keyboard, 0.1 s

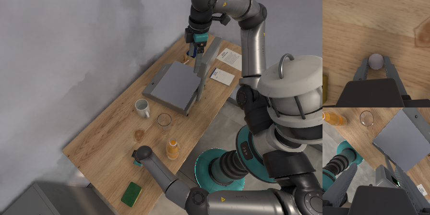R 101 450 458, 0 100 0, -12 0 99, 80. L -180 876 180, -32 94 11, 35 1 94, 31. Camera 893, -5 87 49, 100 6 0

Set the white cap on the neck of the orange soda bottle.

L> d1 r6 x8
